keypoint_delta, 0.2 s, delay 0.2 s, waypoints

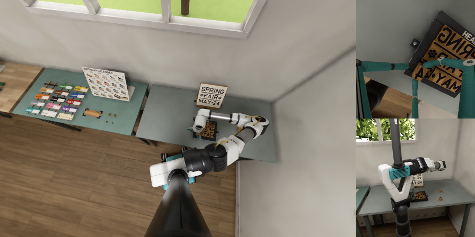R 160 1090 281, 2 100 -1, 98 -2 -18, 43, tips 0 -26 171, 25 13 172, -26 13 172. Base. Camera 1121, 0 93 36, 100 0 0

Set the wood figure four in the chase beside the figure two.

R502508500514500498486500502t500500500i495499499m504500499 B500500500
